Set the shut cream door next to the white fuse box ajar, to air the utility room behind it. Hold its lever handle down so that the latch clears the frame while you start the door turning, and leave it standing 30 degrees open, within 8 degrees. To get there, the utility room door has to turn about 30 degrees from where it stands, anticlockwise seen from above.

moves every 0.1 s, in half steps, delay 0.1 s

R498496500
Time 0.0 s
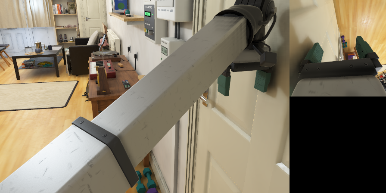C521 R559555390500600500402500479094e542515374

R493500505501500496500
R485506513502500488500
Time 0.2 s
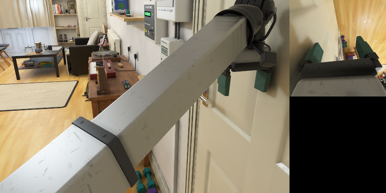C521 R559555390501600500402501479094e541515374

R474514528504500478500
R463522542506500469496
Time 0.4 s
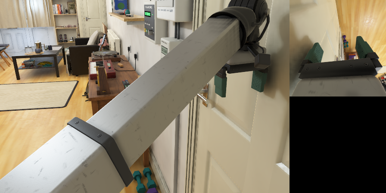C521 R557557393509600502403509479094e536517376

R456528551509500465500
R456528551509500463497
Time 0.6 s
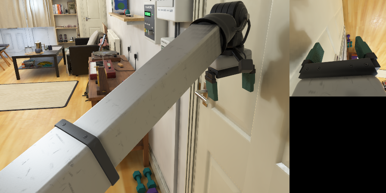C521 R553559397518598504404519479090e531519378

R455528553508500461500
R455528554508500461496
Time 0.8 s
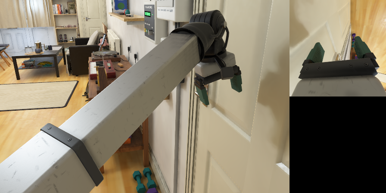C521 R548564404536593507409536481087e515527383

R457528555510500461500
R457528555509500463496
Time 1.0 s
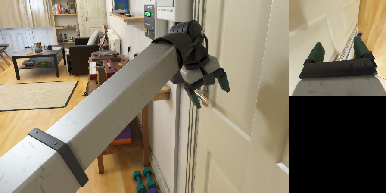C521 R543567410549587510415550482083e504533387

R459526555509500463500
R461526556508500461495
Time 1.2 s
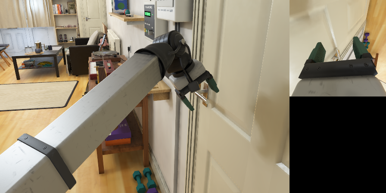C521 R539570416561579513423562484079e495540391

R463526554508500461500
R467524555509500463497
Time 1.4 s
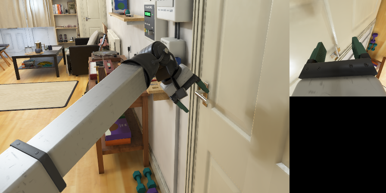C521 R536573421569571514431571485074e491544393

R471524554509500463500
R475522554508498461496
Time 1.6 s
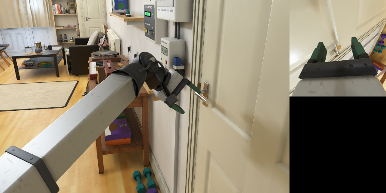C521 R533576427578560516441580488071e483551397

R482522552508500461500
R484520552509500463500
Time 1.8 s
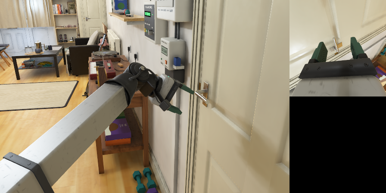C521 R531579433586547518454588490067e477559402

R492520551509500463500
R498516551507500463497
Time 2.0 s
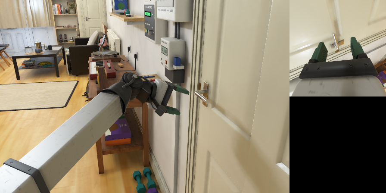C521 R530582440593530520470595494067e472571409

R505516548507500463500
R510512543509500465500
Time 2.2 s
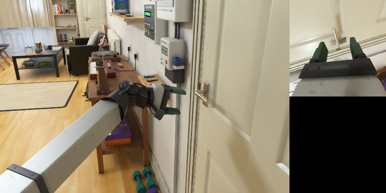C521 R530583444596520520480598496064e471575411

R512510533508500471500
R508504522504500480500
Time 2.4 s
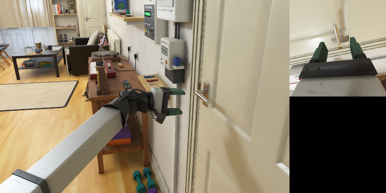C521 R531585449598507520493600499064e471583416

R504500511502498490500
R499496504
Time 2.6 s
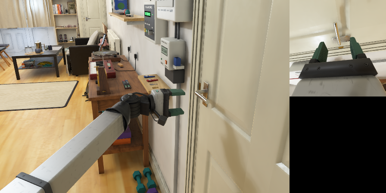C521 R532586451598500521499600500064e473588418

hold
hold
hold
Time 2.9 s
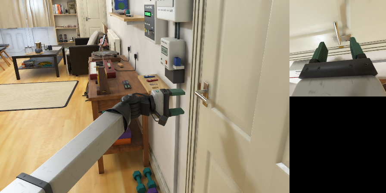C521 R532586451598500521499600500064e473588418

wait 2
R498494498
hold
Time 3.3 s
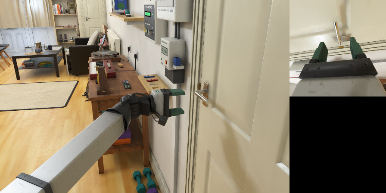C521 R532586451598500521499600500064e473588418

R498494500
hold
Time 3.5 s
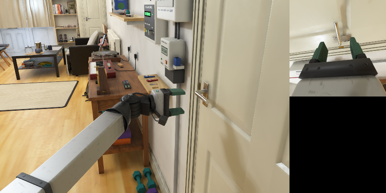C521 R532585451598500521499600500064e473588418

hold
R518498503498502498496
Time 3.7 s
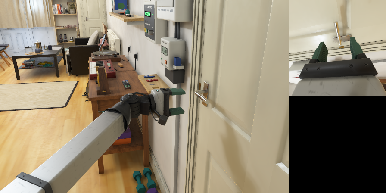C521 R532585451598501521499600500064e473588418

R541498508498502498487
R568498515
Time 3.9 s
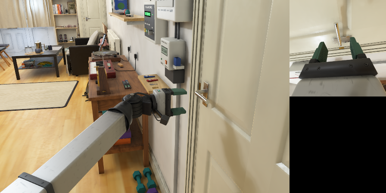C521 R537585452598500520500600500064e477588420

R582498520500500500480
R582498520
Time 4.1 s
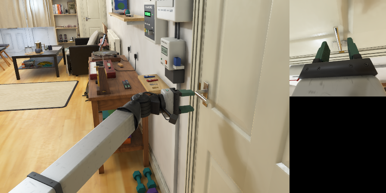C521 R544586453598500520500600500044e481588421

R570496516
R549496511
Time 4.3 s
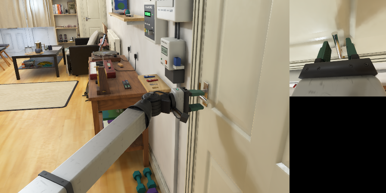C521 R553586455598500520500600500044e490588423

R527496507
R512496500
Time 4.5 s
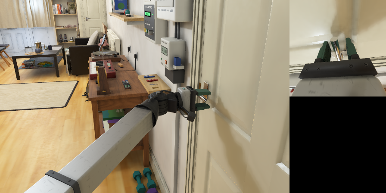C521 R557586456598500520500600500044e496588425

R502498498500500498497
R498498500500500498460
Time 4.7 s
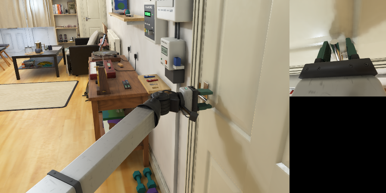C521 R559586456598500520500600500044e497588425

R498496500500500500460
R498498500500500500484
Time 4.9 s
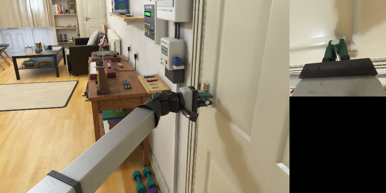C521 R559585456598499520501600500016e497588425

hold
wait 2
R498506500508500502500
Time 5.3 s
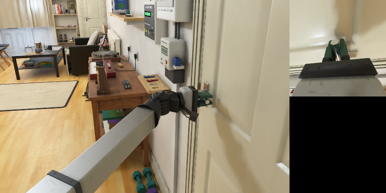C521 R559585456598499520501600500016e497588425

R498512502517500505500
R497520504525500507500
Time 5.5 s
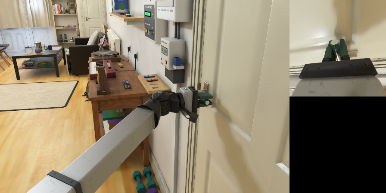C521 R559586456598499520499600506016e497589425

R497528506533500508500
R496530509535500509500
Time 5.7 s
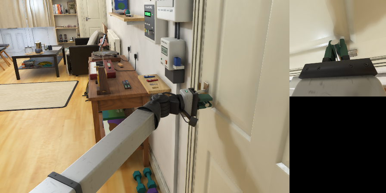C521 R559588456598499520498599515016e497590425

R496528511535500509500
R495528513533500508500
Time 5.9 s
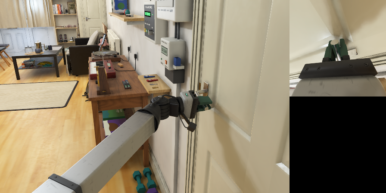C521 R558591457598499520495595529016e497593426

R495526513531500508500
R495520513525500507500
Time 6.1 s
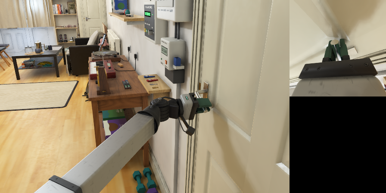C521 R558593458598499520492591542016e497595427

R494516511518500503500
R490512508510500502500
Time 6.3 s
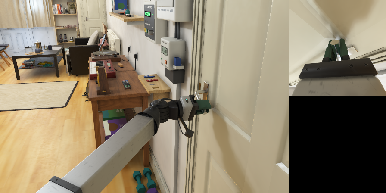C521 R558594459598500520490586549016e497596427

R485508505504498501500
R477508502502498500500
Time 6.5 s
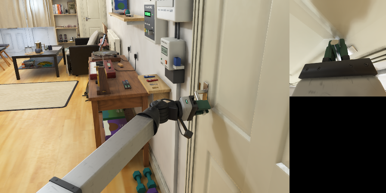C521 R557595459598500521489585552016e496597427

R469506500502496500500
R450506494500492500500
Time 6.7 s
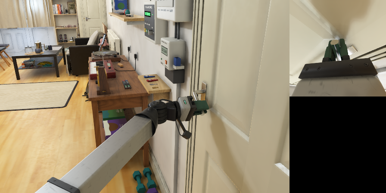C521 R555595458598500522489584552016e495597427

R431506487500490500500
R412506479500486500500
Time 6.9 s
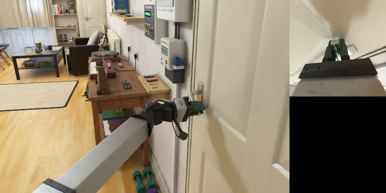C521 R550595457597500525487584552016e492597425

R405506476498486500500
R404504471496484499500
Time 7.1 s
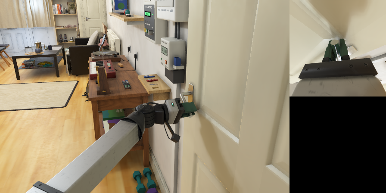C521 R541595454595500530484584551016e484597419

R406502468494486499500
R410498462489486496500
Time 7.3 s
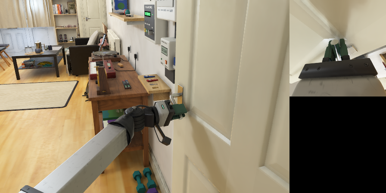C521 R531595450593500536482585549016e475597413

R412496459483486493500
R415492455478486490500
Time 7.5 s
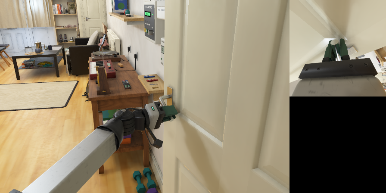C521 R522594446591500541481588543016e467597405

R415490453476486487500
R418490450476486485500
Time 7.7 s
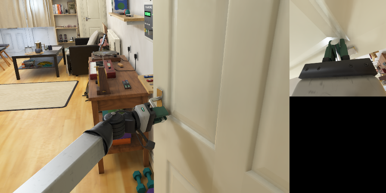C521 R513592440588500547482592535016e460595397

R418488448474486485500
R421486446475486483500
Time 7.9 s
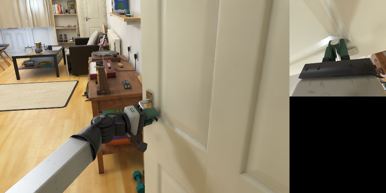C521 R504591434586500552485595526016e453594389

R423484444477486483500
R427484445479486484500
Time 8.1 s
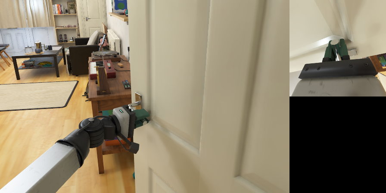C521 R496589428582500557489598516016e447592380

R431484446481488484500
R440486452486490489500
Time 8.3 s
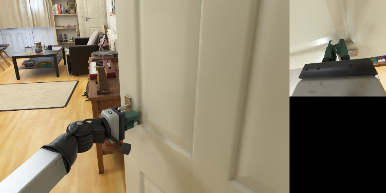C521 R489587422579500562495600507016e441591371

R452490462491492492500
R468494476497494495500
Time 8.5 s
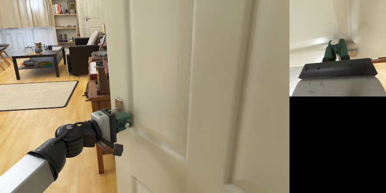C521 R483586416576500565498600502016e436590364

R480496486498498498500
R491496496
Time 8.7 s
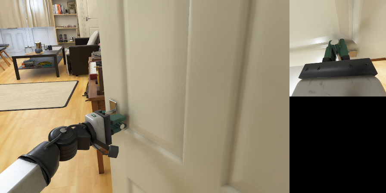C521 R479585414574500567500600500016e433589358

hold
hold
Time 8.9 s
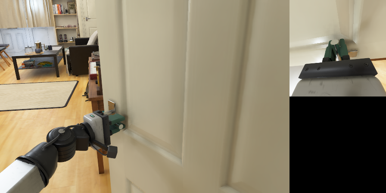C521 R479585413574500567500600500016e432589358

R498498502502502500522
hold
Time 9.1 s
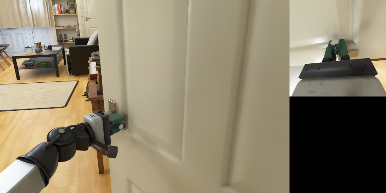C521 R479585414574500567500600500016e433589358

hold
hold
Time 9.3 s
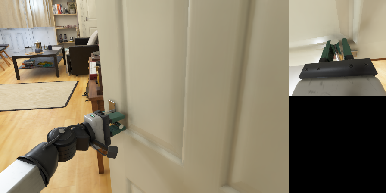C521 R479585414574500567500600501038e433589358

hold
hold
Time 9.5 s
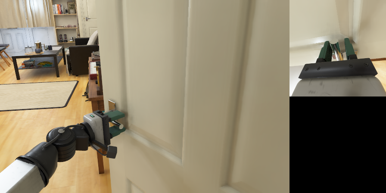C521 R479585414575499566500600501038e432589359

R493496497500500500526
R484496487
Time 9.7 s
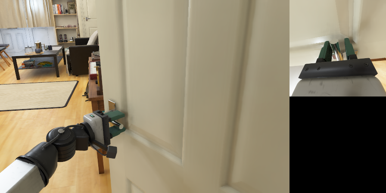C521 R479585414575499566500600501052e432589359

R469498472
R451498456
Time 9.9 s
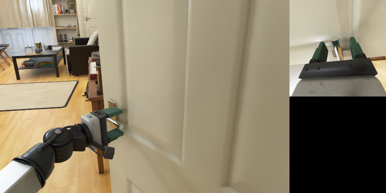C521 R477585412575500566500600501064e431589357

R439498448
R435498445
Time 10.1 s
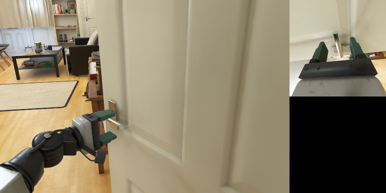C521 R469585405575499566500600501064e423589349

R446498453
R464498467
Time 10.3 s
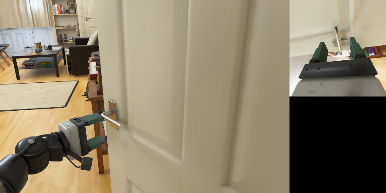C521 R464585400575499566500600501064e420589346

R479498484
hold
